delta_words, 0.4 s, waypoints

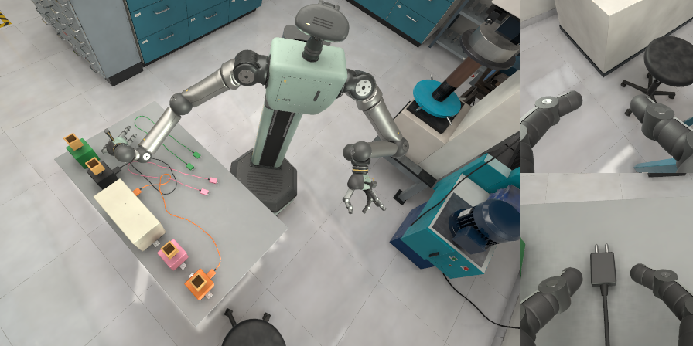R -547 1180 724, -53 62 58, 70 -6 71, 39, tips 0 -29 144, 23 102 129, 0 27 146, -23 102 129. L 531 962 363, 7 57 -82, -100 -1 -9, 39, tips 0 29 145, 23 -98 133, 0 -27 146, -23 -102 129. Base. Camera 1220, 12 88 46, 99 -14 0

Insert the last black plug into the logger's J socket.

R left 6 down 13 away 2 tipleft 1 close 13t500503500i500499501m500495499r500499501 L right 0 open 1t500500500i500496496m500500500r500501500 B500500500
